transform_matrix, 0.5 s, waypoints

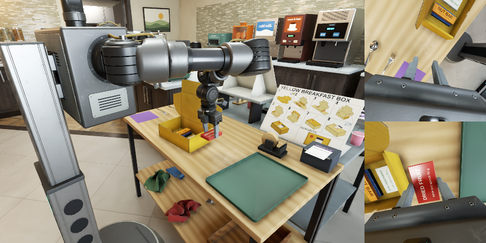R 493 -211 905, 17 -1 -99, -4 -100 1, 55. L 540 263 1042, 1 -24 -97, -97 -25 5, 34. Base. Camera -181 -748 1349, 61 68 -41, 73 -68 -2
right matrix: 0.984 -0.043 0.171 0.493 -0.042 -0.999 -0.013 -0.211 0.172 0.005 -0.985 0.905; gripper: 0.055
left matrix: 0.253 -0.968 0.006 0.540 -0.939 -0.247 -0.240 0.263 0.234 0.055 -0.971 1.042; gripper: 0.034
base: 0.000 0.000 0.000

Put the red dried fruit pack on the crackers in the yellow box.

right matrix: 0.985 0.002 0.173 0.509 0.003 -1.000 -0.005 -0.050 0.173 0.005 -0.985 0.899; gripper: 0.052
left matrix: 0.253 -0.968 0.007 0.540 -0.939 -0.247 -0.241 0.263 0.235 0.055 -0.971 1.043
